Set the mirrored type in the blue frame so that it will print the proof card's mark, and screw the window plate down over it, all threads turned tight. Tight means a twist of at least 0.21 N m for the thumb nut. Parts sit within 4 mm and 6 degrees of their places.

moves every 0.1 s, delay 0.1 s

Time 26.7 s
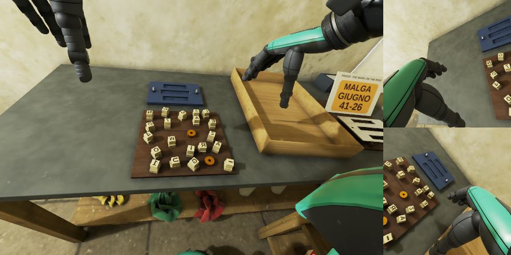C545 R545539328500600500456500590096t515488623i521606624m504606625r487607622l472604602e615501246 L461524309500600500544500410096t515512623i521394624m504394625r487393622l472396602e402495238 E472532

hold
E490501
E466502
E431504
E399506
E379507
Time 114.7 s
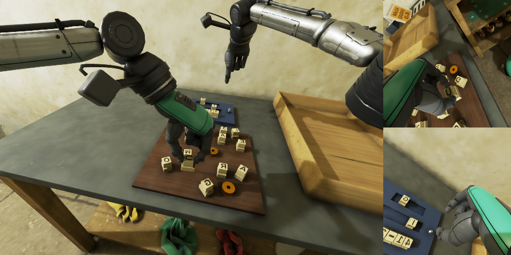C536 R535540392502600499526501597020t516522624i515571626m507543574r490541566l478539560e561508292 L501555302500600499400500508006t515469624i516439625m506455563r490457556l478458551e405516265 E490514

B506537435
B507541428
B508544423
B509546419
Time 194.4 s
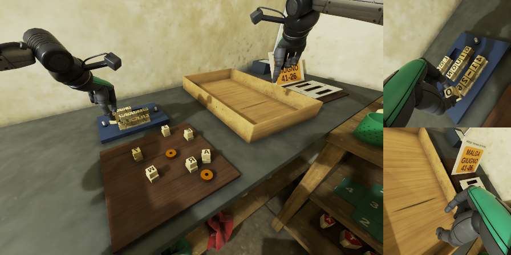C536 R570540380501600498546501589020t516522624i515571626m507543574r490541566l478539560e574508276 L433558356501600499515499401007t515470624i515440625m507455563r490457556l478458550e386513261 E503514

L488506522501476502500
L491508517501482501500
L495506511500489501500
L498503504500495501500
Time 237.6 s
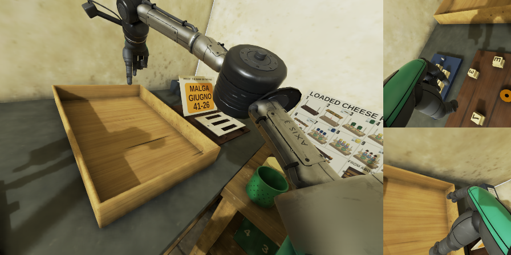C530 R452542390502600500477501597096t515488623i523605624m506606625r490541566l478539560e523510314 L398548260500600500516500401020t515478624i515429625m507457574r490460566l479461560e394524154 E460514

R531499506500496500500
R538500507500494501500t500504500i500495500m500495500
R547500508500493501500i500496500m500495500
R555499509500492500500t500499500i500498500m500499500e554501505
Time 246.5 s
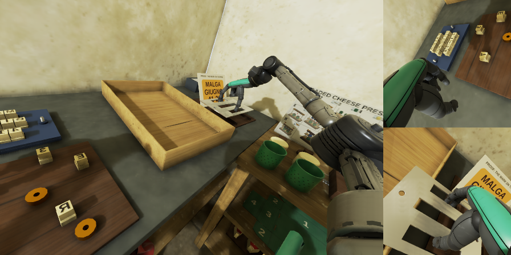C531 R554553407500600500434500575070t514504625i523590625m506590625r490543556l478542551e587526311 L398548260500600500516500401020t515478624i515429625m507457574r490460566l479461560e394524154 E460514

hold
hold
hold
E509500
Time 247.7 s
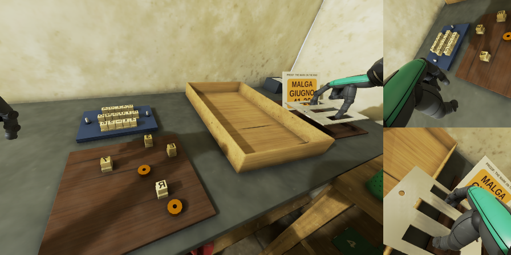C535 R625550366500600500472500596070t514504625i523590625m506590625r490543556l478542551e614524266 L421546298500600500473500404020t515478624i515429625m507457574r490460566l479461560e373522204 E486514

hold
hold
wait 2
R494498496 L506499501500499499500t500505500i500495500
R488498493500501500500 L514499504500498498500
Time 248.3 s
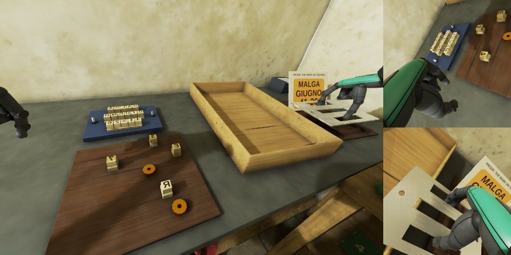C535 R627550365500600500473500596070t514504625i523590625m506590625r490543556l478542551e615523264 L422546299500600500471500404020t515478624i515429625m507457574r490460566l479461560e373521206 E487514

R481498489 L522499506499497497500
R477498487500502500500 L528500507499496496500
R471498484500502500500 L535500509499495495500
R466498482500502501500 L541499511499494495500
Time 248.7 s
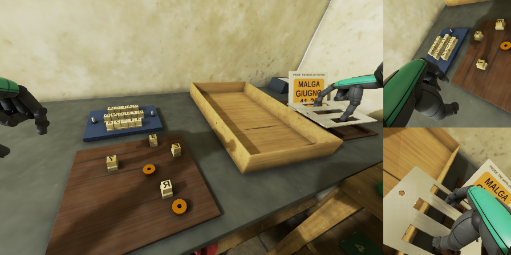C535 R620550361501600500475500597070t515504625i523590625m506590625r490543556l478542551e618526259 L430546301504600499475500403027t515482624i515424625m507457574r490460566l479461560e374518211 E487514

R460499479500502501500 L546499513499494494500
R457499477500503500500 L550499515499493493500
R454499475500503500500 L553500515500492492500
R453498475499503501500 L554499515500492492500
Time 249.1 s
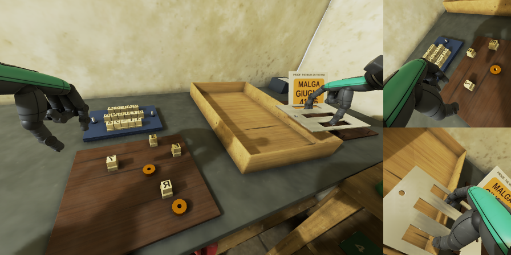C535 R605550353501600500478500598070t514504625i523590625m506590625r490543556l478542551e622530251 L449546306512599497484499401027t515482624i515424625m507457574r490460566l479461560e378511223 E487514

R453499474499503501500 L554500515500492492500
R453499474499503500500 L553499515500493492500e527484535
R453499474500503500500 L553501514500493492500e529484532
R453499475500503501500 L551502514501492492500e531485530
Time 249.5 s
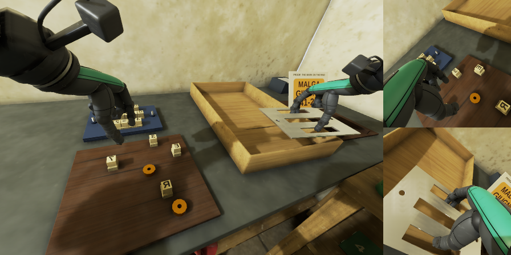C535 R586550343501600500483500599070t515504625i523590625m506590625r490543556l478542551e623532247 L471546312523597498494500400027t515482624i515424625m507457574r490460566l479461560e388504239 E487514

R453499475499503501500 L547504513501493492500
R454499475499503501500 L542505511501494493500
R457501477499503500500 L534508509501495495500
R462503479500503500500 L527509507501496496500
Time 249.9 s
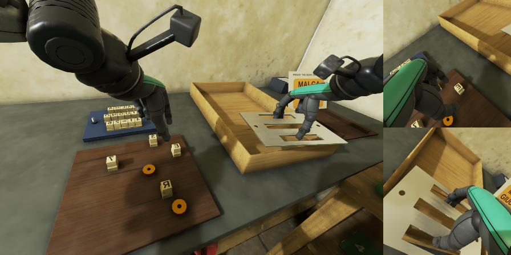C535 R567550334501600500488500599070t515504625i523590625m506590625r490543556l478542551e623531249 L491548318533594501504500400027t515482624i515424625m507457574r490460566l479461560e400500250 E487514

R468504482 L518510505501497497500e514500511
R473504485500501501500 L511510502e509499506
R479505489499501501500e495494507 L505506501501499499500
R484508491499501500500e496495505
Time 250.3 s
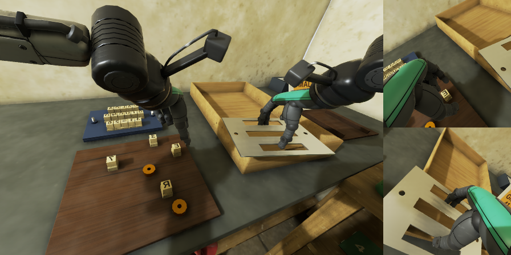C535 R553552326501600501491499600070t515504625i523590625m506590625r490543556l478542551e621529253 L500551320536593503508500400027t515482624i515424625m507457574r490460566l479461560e407500255 E487514

R491509495e498498502
R497511497e500502499
R500506500
hold
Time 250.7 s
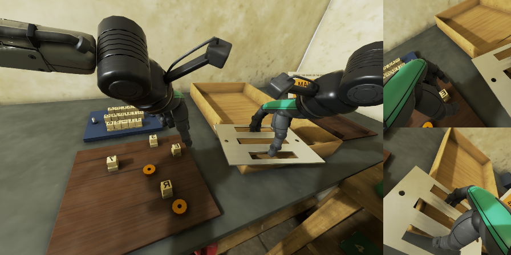C535 R549557324501600500492500600070t515504625i523590625m506590625r490543556l478542551e621528254 L500553320537593503508500400027t515482624i515424625m507457574r490460566l479461560e407500256 E487514

R500499499
hold
hold
R501501501
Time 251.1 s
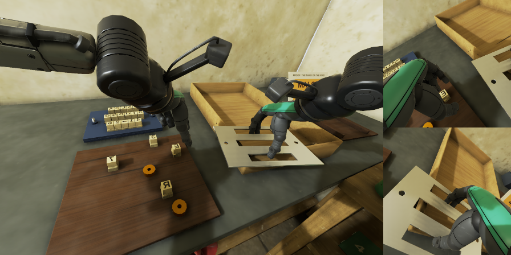C535 R549558324501600500492500600070t515504625i523590625m506590625r490543556l478542551e621529254 L500553320537593504508500400027t515482624i515424625m507457574r490460566l479461560e407500256 E487514

R502503502
R502505501
R502505501
R501505500
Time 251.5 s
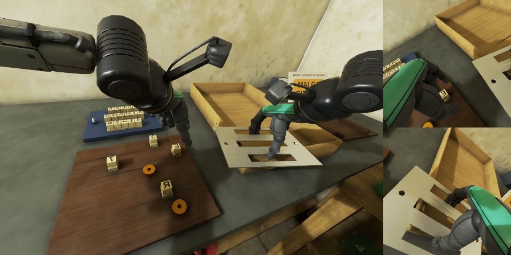C535 R550559325501600500492500600070t515504625i523590625m506590625r490543556l478542551e621529254 L500553320537593503508500400027t515482624i515424625m507457574r490460566l479461560e407500256 E487514

R500504500
R500503499
R500502499
hold
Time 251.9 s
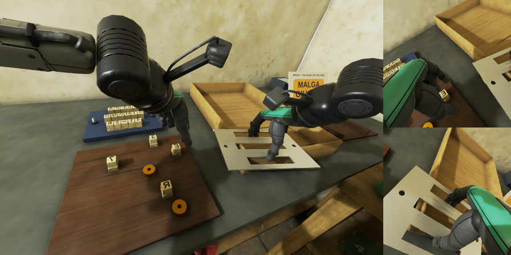C535 R550561325501600500492500600070t515504625i523590625m506590625r490543556l478542551e621530253 L500553320537593503508500400027t515482624i515424625m507457574r490460566l479461560e407500256 E487514

hold
Rt501520499i499490500m500490499
R500500500t500501500i500500501m500499500
Rt500499500i500501500m500501500
R500499500t500499500i500502500m500502500
R500497500t500499500i500502500m500502500
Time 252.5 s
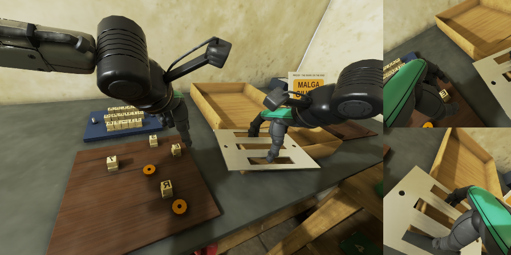C535 R550561325501600500492500600074t515502624i523591626m506591625r490543556l478542551e621530253 L500553320537593503508500400027t515482624i515424625m507457574r490460566l479461560e407500256 E487514

R500494500t500498500i500503500m500503500
R500489500t500498500
R500485499m500502500r500499501l500499501
R500483499r500499502l500500503
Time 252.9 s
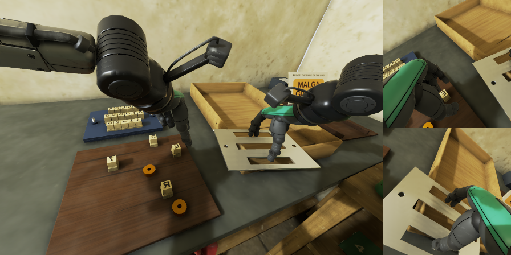C535 R550559325501600500492500600079t514500624i524594626m506594625r490543556l478542551e621529253 L500553320537593503508500400027t515482624i515424625m507457574r490460566l479461560e407500256 E487514

R500483500r500498506l500499504
R500485500r500499504l501498506
R500488500r500499506l501498503
Rr500499505l500499502
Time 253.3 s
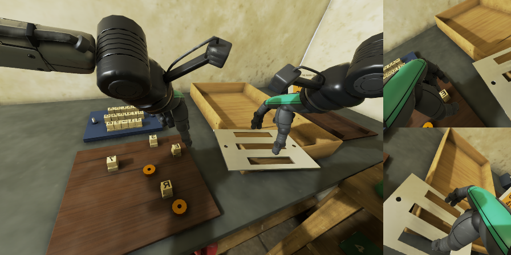C535 R550553325501600500492500600080t514499624i524594626m506594625r490541561l478541555e620528255 L500553320537593504508500400027t515482624i515424625m507457574r490460566l479461560e407500256 E487514

Rt501500500l500500502
hold
R500499500r500500501
hold
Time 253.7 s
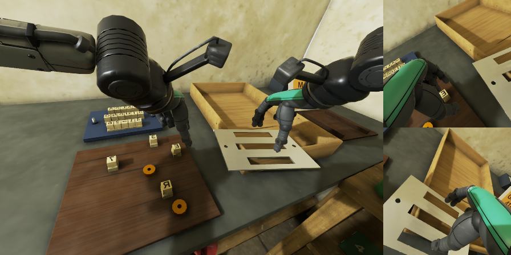C535 R550551325501600500492500600080t515499624i524594626m506594625r490540566l478540558e620527255 L500553320537593503508500400027t515482624i515424625m507457574r490460566l479461560e407500256 E487514

Ri500501500m500499500
Rt500497500i498504500m499486497
Rt500493499i495508499m498461482
Rt500491499i493509498m499454463l501499501
Rt500492499i494507498m501467457
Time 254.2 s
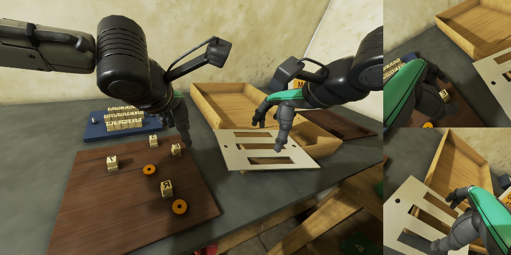C535 R550551325501600500492500600077t515496624i522599625m505578621r490540566l478540559e620527255 L500553320537593503508500400027t515482624i515424625m507457574r490460566l479461560e407500256 E487514

Rt500495499i496504499m501485470
hold
Rm500498493
hold
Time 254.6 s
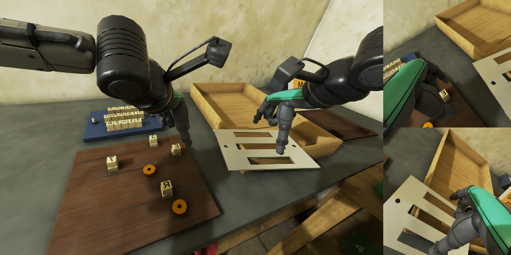C535 R550551325501600500492500600071t515488623i515606624m506544579r490540566l479539560e620527255 L500553320537593503508500400027t515482624i515424625m507457574r490460566l479461560e407500256 E487514

R505500500500500502500t500510502i500495502 L504500500
R514500501500500504500t500516502i500489502 L510500500
R525500502500500508500t500516501i500489501 L518500500
R533499502499500511500t500511500i500488500 L525499499
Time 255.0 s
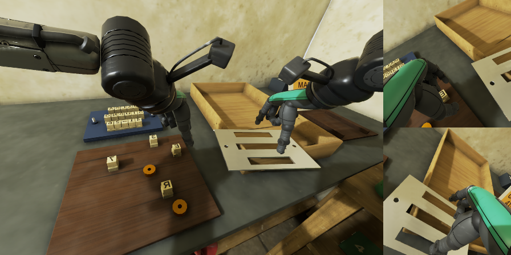C535 R552551325498600500492500600061t515496625i515601625m506543574r490540566l479539560e622529253 L502553320537593503508500400027t515482624i515424625m507457574r490460566l479461560e409500257 E487514

R541499503499500514500t500509500i500489500e510522465 L529499499499499500500
R547499504499500515500t500512500i500488500e508525466 L529499499e525496511
R548501505499500515500t500506500i500488500 L525501500e522496508
R542501504499500514500t500503500i500495500 L520500500
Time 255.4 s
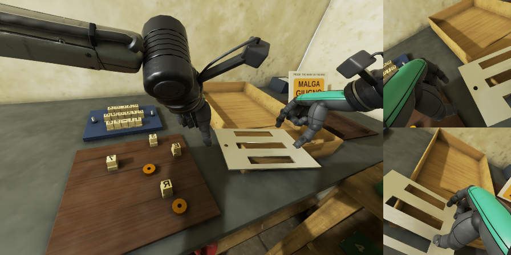C535 R567551326481598498491500600039t515510625i515585626m506543574r490540566l479539560e625537239 L512552320537593503509499400027t515482624i515424625m507457574r490460566l479461560e417499261 E487514

R534505502499500511500t500502500i500495500 L513502499
R524505502499500508500i500497500
R515506501499500504500t500503500
Rt500503500i500496500
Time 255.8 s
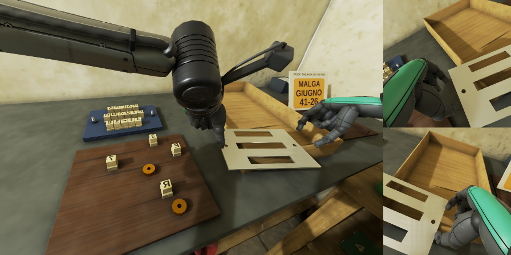C535 R581552327464593497491500600030t515515625i515578625m506543574r490540566l479539560e626542231 L518553320537593503509499400027t515482624i515424625m507457574r490460566l479461560e423498263 E487514

Rt501513498i501486498m501500498r500500498l500500498
Rt500503500i500497500m500501500r499500500l500501500 L500500500
Rt500499500i500503500l500500501
Ri499508501r500500501l500500501
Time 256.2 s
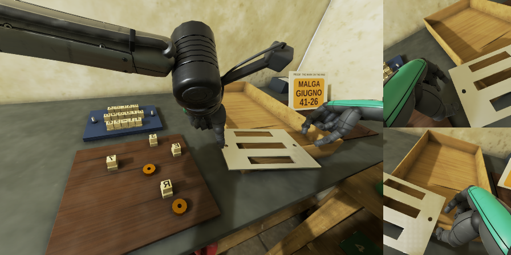C535 R582553327463593497491500600017t516523624i516568625m506543573r490540565l479539558e626543231 L518553320537593503509500400027t515482624i515424625m507457574r490460566l479461560e423498263 E487514

hold
R500503500500500501500 L500503500
R500510501t500499500 L500510501
R500515501 L500516501501501500500
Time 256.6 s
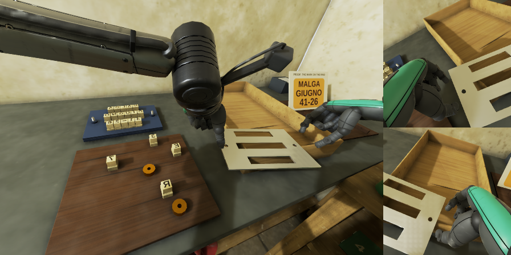C535 R582553327463593497491500600027t515518625i515576626m506544574r490540566l479539560e626543231 L518553320537593503509500400027t515482624i515424625m507457574r490460566l479461560e423498263 E487514

R500516500 L500517501
R500514499 L500514500
R499511499 L500511500
R498508499 L502508499
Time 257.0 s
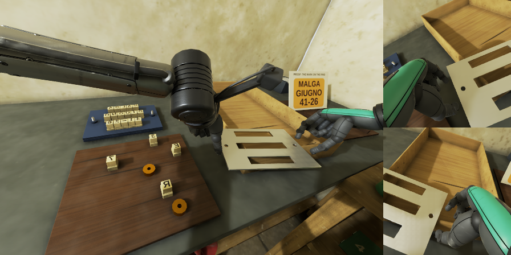C535 R582560327463593496491500600027t515518625i515576626m506544574r490540566l479539560e626544228 L518559320537593503508500400027t515482624i515424625m507457574r490460566l479461560e422501264 E487514

R497505499 L503505500
R497502500 L504502500
R496500500 L504500500
R495500499 L505499500e504497500
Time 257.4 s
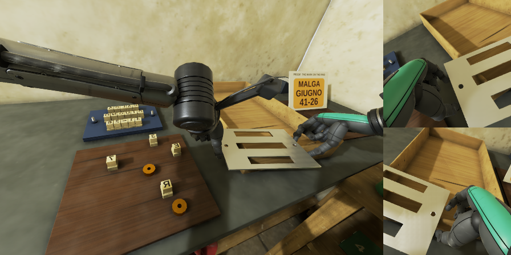C535 R581562327463593497491500600027t515517625i515576626m506544574r490540566l479539560e626544228 L519562320537593503508500400027t515482624i515424625m507457574r490460566l479461560e423502265 E487514

R495500499 L505499500e506496500
R495499499 L505499500
R496498499 L504498500
R496496499e500503501 L503496500t503500500
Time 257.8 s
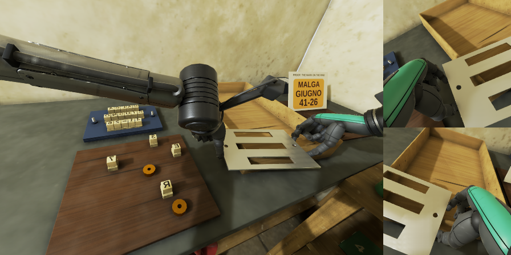C535 R580562328463593497492500600027t513518624i514576625m506544574r490540566l479539560e626544228 L520562321537593503509500400027t513482624i514424625m507457574r490460566l479461560e425501266 E487514

R497493499t503500500e500502502 L502493499
R497490499t504500500e500501503 L502490499t505500500i502501501
R497487499i502499500 L503486499
R497487499t505499500 L503486499
